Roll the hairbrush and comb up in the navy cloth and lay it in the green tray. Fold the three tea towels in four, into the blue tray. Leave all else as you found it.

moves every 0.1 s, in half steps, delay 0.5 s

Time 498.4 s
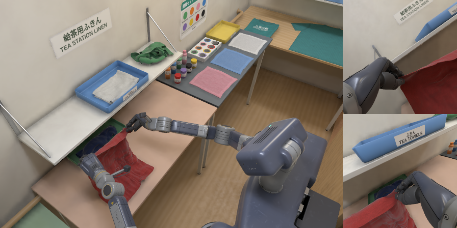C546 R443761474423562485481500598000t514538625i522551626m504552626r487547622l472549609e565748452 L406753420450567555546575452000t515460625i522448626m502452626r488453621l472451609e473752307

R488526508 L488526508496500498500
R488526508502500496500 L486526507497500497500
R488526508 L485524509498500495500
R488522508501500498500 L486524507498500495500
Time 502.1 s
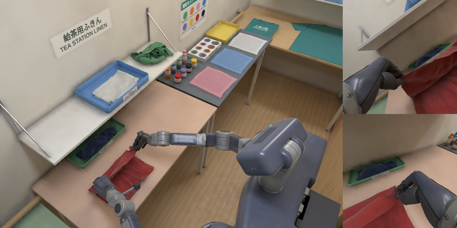C546 R453790465443580482479507598000t514538625i522551626m504552626r487547622l472549609e567754449 L420785408462580547558560445000t515460625i522448626m502452626r488453621l472451609e485763296

R517518485502500490500 L522526483497500497500
R517518485502500490500 L521526485497500497500
R517518485502498490500 L519526484498500495500
R513518488501498492500 L517524485
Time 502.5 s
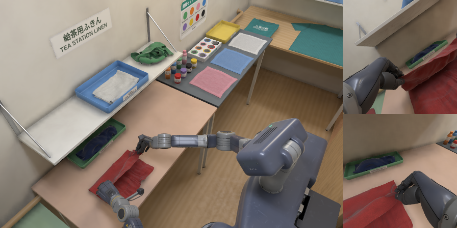C546 R457794462449584481479509597000t514538625i522551626m504552626r487547622l472549609e568755448 L425790404465582545560556443000t515460625i522448626m502452626r488453621l472451609e488765293

R511516489501500492500 L515522489497500497500
R510512491 L512516492e502500494
R507508494502500496500 L509510493e500498496
L506504496
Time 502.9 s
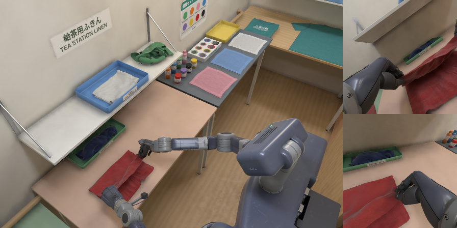C546 R460799459455587482479509597000t514538625i522551626m504552626r487547622l472549609e568756447 L429796401467584543561554442000t515460625i522448626m502452626r488453621l472451609e493768291

R503498499
hold
hold
R503502497 L502504496
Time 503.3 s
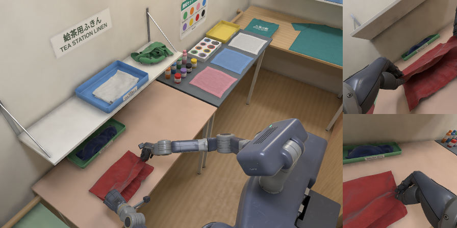C546 R462803457459590483479509597000t514538625i522551626m504552626r487547622l472549609e568756447 L432801399469585542562552441000t515460625i522448626m502452626r488453621l472451609e495769289

R505506493499500497500 L505510493
R506512490500500496500 L506516490498500499500
R509514489502500494500 L509518489
R510516487502500494500e494498500 L510520487499500497500
R510516487500500494500 L512522487
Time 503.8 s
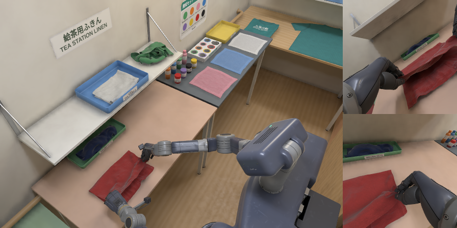C546 R463803457460590483479509597000t514538625i522551626m504552626r487547622l472549609e568756447 L432801399469585542562552441000t515460625i522448626m502452626r488453621l472451609e496769289

R511516489500500494500 L512522487
R513516490502500494500 L512520487498500499500
R511514489502500494500 L513518490
R511510489502500494500 L510514491499500497500
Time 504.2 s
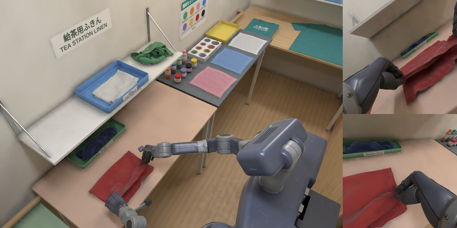C546 R464806454464592483479510597000t514538625i522551626m504552626r487547622l472549609e567757446 L434806396470586541563550441000t515460625i522448626m502452626r488453621l472451609e498770288

R509508493 L508510492
R506506496502500496500 L507508494
R503502497
hold
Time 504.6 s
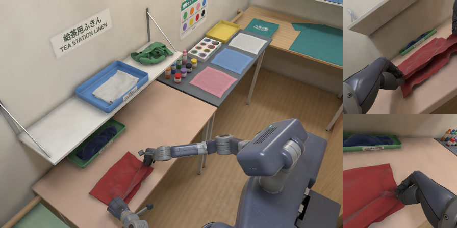C546 R466810452468593484480509598000t514538625i522551626m504552626r487547622l472549609e567758445 L436810394471587541563549440000t515460625i522448626m502452626r488453621l472451609e502772287

hold
hold
R502496501t504531486i497483492m501492496r500501500l500501500 Lt504470486i497518492m503507496
R504494502t503517492i499494497m500500498r499508501l498506501 L503496499t502483492i498507496m502500498r499493501l499494501
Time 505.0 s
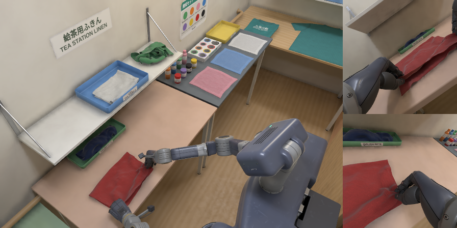C546 R467812451471594485480509598000t514538625i522551626m504552626r487547622l472549609e566758445 L437813393472587541564549440000t515460625i522448626m502452626r488453621l472451609e504772287

R504494502t501496498i499511500m500511499r499515501l498516501 L503494497t501504498i499491500m501487500r499482502l499484501
R504496502t500484500i498518500m500515500r500525501l500522500 L503494497t500516500i499489499m501483499r499480501l500481500
R504494502t500480501i499520500m500515500r500518500 L503494497t501520501i499485499r501486500l501483499
R502494501t500486500i499513499m500511500r501510499l501509499 Lt500514501m500490500r501493499l501492499
Rt500495500m500505500l501505500 Lt500505500i500494500l501497499
Ri500501500l501503500 L503498499m500498500
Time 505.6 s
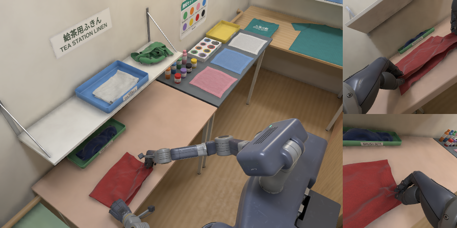C546 R468811451471595485480509598000t515538624i523552626m504554625r487552622l471552610e566758445 L437812393472587541564549440000t515458624i522446626m503448626r487449622l471447610e503772286

hold
Rt500501500
L503498499
hold
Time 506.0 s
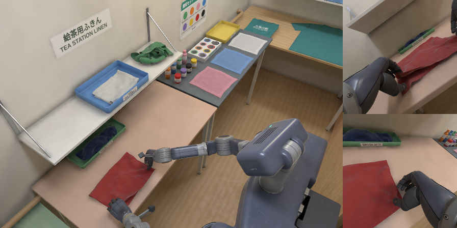C546 R468810452471594485480509598037t515521624i521573625m504572625r487573622l472573609e567758445 L437812393472587540564548440030t515476624i521430625m504431625r488431622l472429609e503772286

R504498500 L503498497
R507496503 L509494495
R510490506 L513488488
R514480512 L518480483
R517472516 L518472483
R512466513e509488515 L511466489
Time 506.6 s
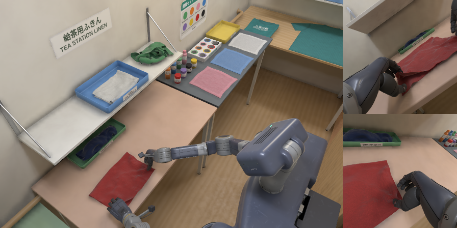C546 R468810452471594485480509598036t515521624i521573626m504572625r487573622l472575609e567758445 L437812392472587540564548440031t515476624i521430625m504430625r488430622l473429609e504772286

R507462509e502484516 L503462497
R504464506e499486513 L500462500
R502466505 L500466500
R501474503 L503476499
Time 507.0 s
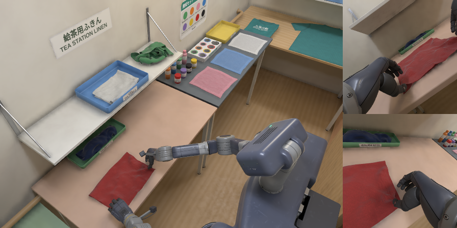C546 R470807454471595485480509598036t515521624i521573626m504572625r487573622l472575609e569758446 L440808390472587541564549440031t515476624i521430625m504430625r488430622l473429609e505771282

R500482500 L503484499
R500490500 L503490499
hold
hold
